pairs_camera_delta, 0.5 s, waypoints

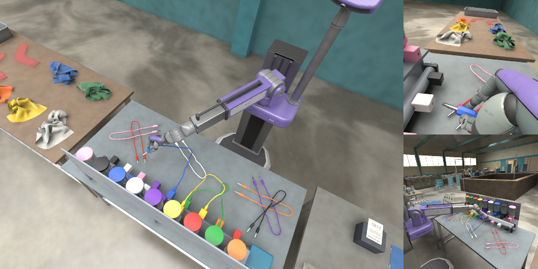R -300 92 1296, -42 78 47, -70 -61 37, 0, tips 16 41 122, 16 64 123, 7 33 70, -8 28 65, -17 31 57. Base. Camera 1309, 6 -56 -83

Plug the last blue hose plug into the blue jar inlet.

position x=-33 y=+79 z=-47 rotation rx=+1.3 ry=-9.1 rz=-11.9 grip=+1 thumb thumb_x=+5 thumb_y=+35 thumb_z=-22 index index_x=+6 index_y=-35 index_z=-15 middle middle_x=+0 middle_y=+0 middle_z=-1 ring ring_x=+0 ring_y=+0 ring_z=-1 little little_x=+1 little_y=+0 little_z=+1
